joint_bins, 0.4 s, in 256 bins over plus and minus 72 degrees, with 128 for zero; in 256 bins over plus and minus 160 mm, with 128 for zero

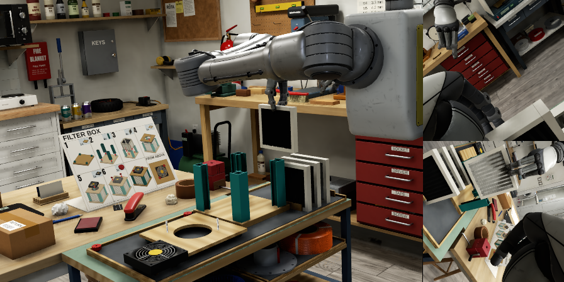R joints 19 68 6 94 104 -77 -87, 624 -522 342, 57 1 -82, 5 100 5, 25, tips 14 22 134, 16 80 135, 7 47 80, -11 43 71. L joints 79 23 -63 97 85 -62 -4, 577 -170 340, 1 0 -100, 0 100 0, 14, tips 16 -34 134, 26 -64 136, 7 -65 135, -11 -46 60. Torso joints 801. Base. Camera -586 1201 617, 72 -66 -21, -69 -73 -7

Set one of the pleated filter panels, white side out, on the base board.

128 128 128 128 128 128 128 62 128 128 128 128 128 128 128 128 128 128 128 128 124 137 132 127 135 125 116 1 128 128 128 128 128 128 128 128 128 128 128 128 128 128 128 128
